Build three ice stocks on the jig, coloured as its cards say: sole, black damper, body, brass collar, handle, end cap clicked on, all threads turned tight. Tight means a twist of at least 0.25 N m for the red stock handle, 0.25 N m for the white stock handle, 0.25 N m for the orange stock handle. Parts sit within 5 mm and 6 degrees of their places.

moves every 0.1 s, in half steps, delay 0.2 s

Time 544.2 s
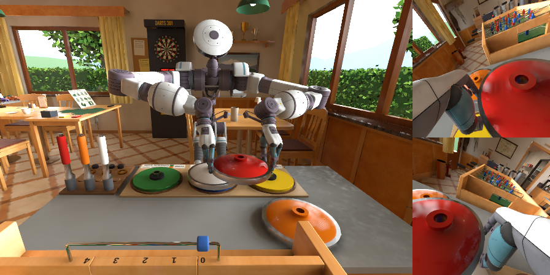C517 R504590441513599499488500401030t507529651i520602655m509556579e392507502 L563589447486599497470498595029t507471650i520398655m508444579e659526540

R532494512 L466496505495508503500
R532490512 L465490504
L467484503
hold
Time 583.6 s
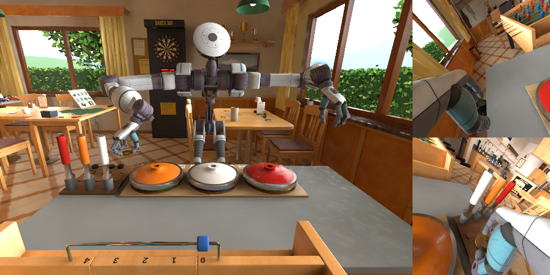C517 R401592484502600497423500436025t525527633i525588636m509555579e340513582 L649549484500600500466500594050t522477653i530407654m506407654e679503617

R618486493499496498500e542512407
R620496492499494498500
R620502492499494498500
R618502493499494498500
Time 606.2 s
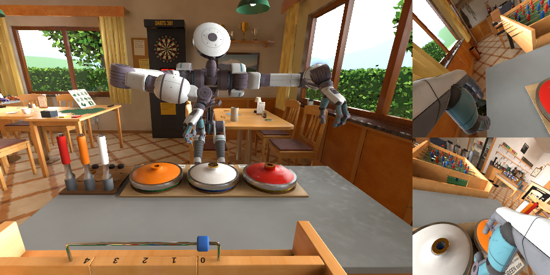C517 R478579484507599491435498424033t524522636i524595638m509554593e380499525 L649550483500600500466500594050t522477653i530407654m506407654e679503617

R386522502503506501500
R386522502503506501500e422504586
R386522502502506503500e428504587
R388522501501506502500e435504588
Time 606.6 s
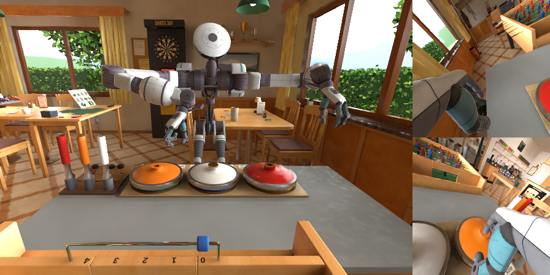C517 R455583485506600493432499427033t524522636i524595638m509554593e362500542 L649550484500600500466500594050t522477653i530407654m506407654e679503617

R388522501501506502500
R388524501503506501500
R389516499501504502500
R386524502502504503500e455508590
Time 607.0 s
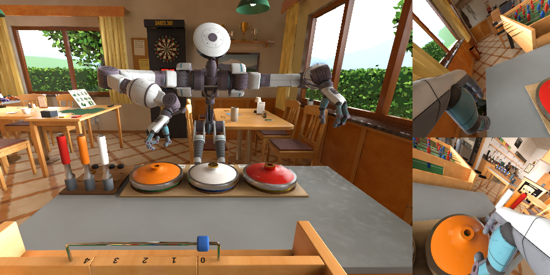C517 R432588486505600494429499430033t524522636i524595638m509554593e349502561 L649550484500600500466500594050t522477653i530407654m506407654e679503617

R386524502502506503500e460508587
R387522500501506502500e467506583
R388524501501506502500e470510581
R388520501501506502500e476510576
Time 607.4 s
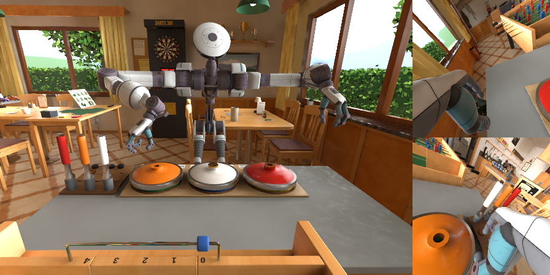C517 R409592486503600495426499432033t524522636i524595638m509554593e341504579 L649549484500600500466500594050t522477653i530407654m506407654e679503617

R388520501501506502500e479508572
R388520501501506502500e484506564
R388520501501504502500
R388524501501504502500
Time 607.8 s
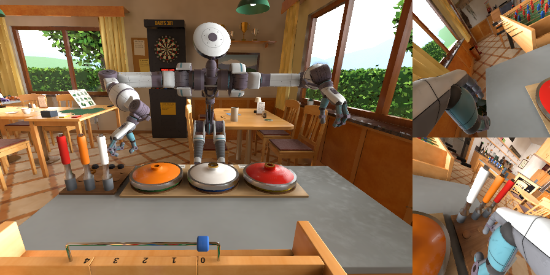C517 R386597486502600497424500435033t524522636i524595638m509554593e336506593 L649550484500600500466500594050t522477653i530407654m506407654e679503617

R388524501501506502500
R391524502501506502500
R400526502501506502500
R411526502501506502500
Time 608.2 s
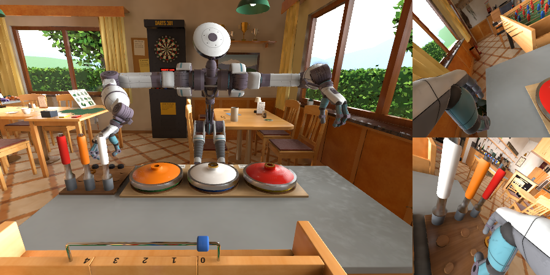C517 R363601487502600498422500438033t524522636i524595638m509554593e335507603 L649549484500600500466500594050t522477653i530407654m506407654e679503617

R433524499502506503500
R453524502
R475520500501504502500
R489514501
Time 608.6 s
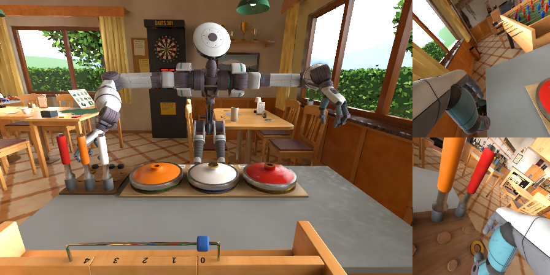C517 R346607487501600500419500441033t524522636i524595638m509554593e334508605 L649549484500600500466500594050t522477653i530407654m506407654e679503617

R499508498
hold
hold
hold
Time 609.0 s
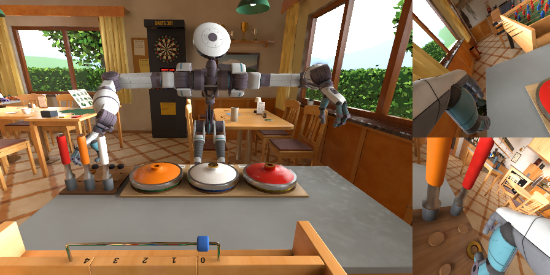C517 R344609487500600500419500442033t524522636i524595638m509554593e335508604 L649550484500600500466500594050t522477653i530407654m506407654e679503617

hold
R500508500
R500520500
R498534501
R500542500
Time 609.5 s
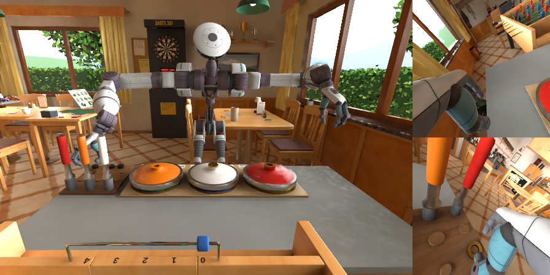C517 R344611487500600500418500442033t524522636i524595638m509554593e335508604 L649550484500600500466500594050t522477653i530407654m506407654e679503617

R500544500e503500473
R500540500
R499528498
R501524502t500502497i501498497
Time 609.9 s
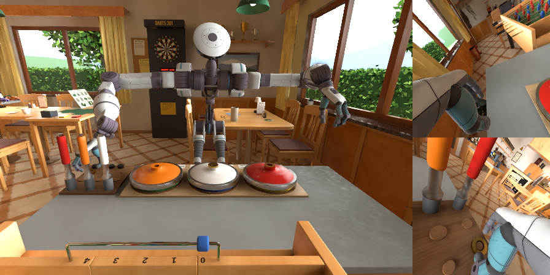C517 R344619487500600500418500442033t524522636i524595638m509554593e335508599 L649550484500600500466500594050t522477653i530407654m506407654e679503617

R500514500t500505497i501495497
R499508503t500508498i501492498
R500504500t500509499i500496499
R500504500t500497501i500499499
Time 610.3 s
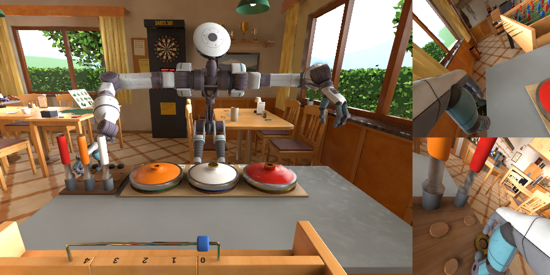C517 R344623487500600500419500442026t524526634i525590635m509554593e336509598 L649550484500600500466500594050t522477653i530407654m506407654e679503617

Rt501499501i501497499m500500499
R500502500t501502500i501494498m500499496
R500498500t501505499i501493498
R500494500m500500496
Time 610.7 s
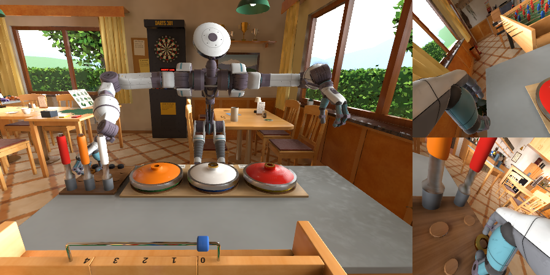C517 R344623487500600500419500442026t524526634i525589635m509554591e336509598 L649550484500600500466500594050t522477653i530407654m506407654e679503617

R500488500t501508497i501493499m500500496
R500486500m500500496
R500484500i501493499m500500496
R502486499m500500496
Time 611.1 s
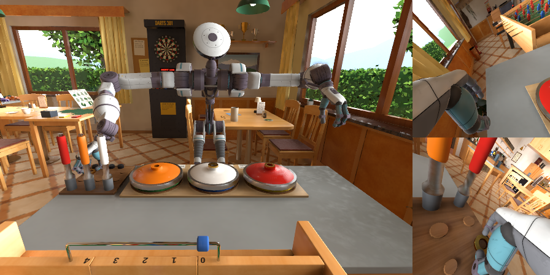C517 R344621487500600500419500442023t524527634i525588635m509554586e335509599 L649550484500600500466500594050t522477653i530407654m506407654e679503617

R505490493m500500496
R510496485t501505498i501494498m500500498
R510504485t500502499i500498499m500500501
R507508489t500499500i500501500m500500503
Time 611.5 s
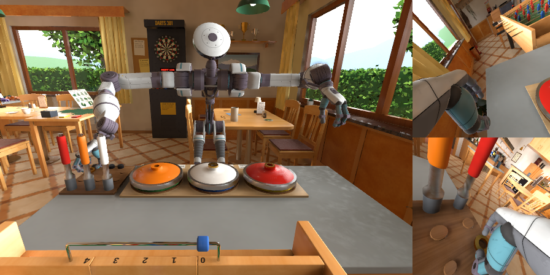C517 R345619486500600500419500442023t524527634i525588636m509554581e336509598 L649549484500600500466500594050t522477653i530407654m506407654e679503617

R504510495m500500502
R502508496t500498500i500501500
Rt500497500i500504500m500500503
Rt499495504i499506502
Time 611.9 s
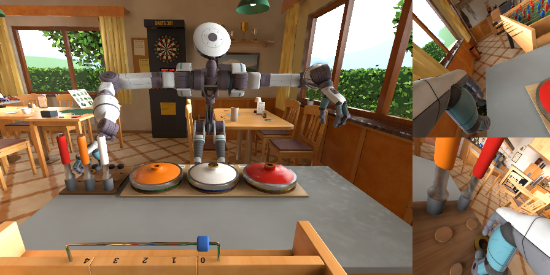C517 R346621484500600500419500442025t525526634i525589636m509554584e336509596 L649550484500600500466500594050t522477653i530407654m506407654e679503617

R500500500t499497502m500500505
Ri499502501m500500505
Rm500501505
hold
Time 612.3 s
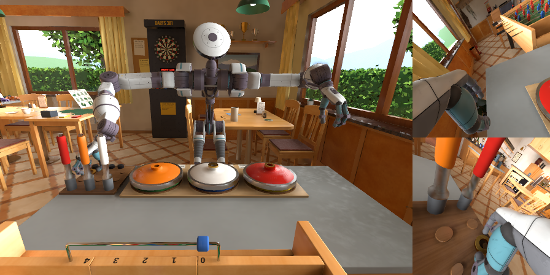C517 R346621484500600500419500442031t524522636i524594638m509553589e336509595 L649550484500600500466500594050t522477653i530407654m506407654e679503617

hold
R497504502m500500501
R494506501t501502498i501498498
R494510501t501505498i501495498
R498510501t500508498i501492498
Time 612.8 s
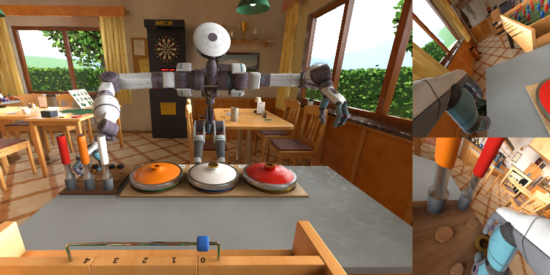C517 R345622485500600500419500442032t524522635i524594637m509554592e336509595 L649550484500600500466500594050t522477653i530407654m506407654e679503617

R500510500t500501500i500496499
Rt500498501i500499499
Rt500501501i500497499m500500498
Rt500505500i501495499m500499496
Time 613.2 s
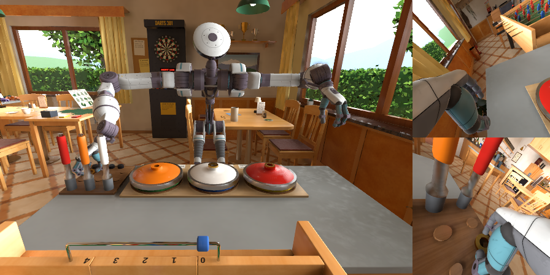C517 R345623484500600500418500442026t524525634i525589635m509554593e336509595 L649550484500600500466500594050t522477653i530407654m506407654e679503617

Rt501506499i501494498
Rt501508497i501492498m500500496
Ri501493499m500500496
R500504500m500500496
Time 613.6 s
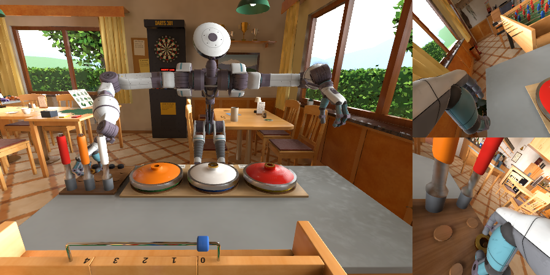C517 R345623485500600500419500442025t524526634i525588634m509553589e336509595 L649550484500600500466500594050t522477653i530407654m506407654e679503617

Rm500500496
R500498500m500500496
R500492500
R500478500m500501497
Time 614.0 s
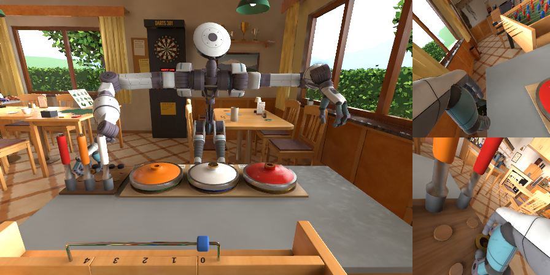C517 R345623485500600499419500442024t524527633i525588635m509554583e336509595 L649550484500600500466500594050t522477653i530407654m506407654e679503617

R500462500
R503440501
R509422500i501492497m500501498
R521408497
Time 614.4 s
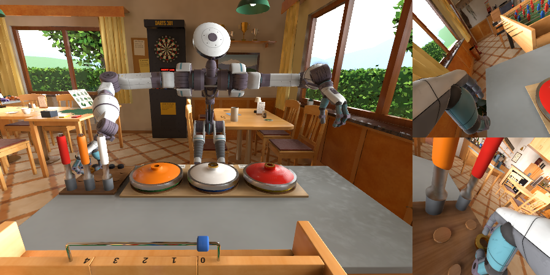C517 R345618485500600500418500442024t524527633i525589636m509555580e335508599 L649550483500600500466500594050t522477653i530407654m506407654e679503617

R534406495
R554412490500498500500
R572426489500496500500
R589444486499492498500
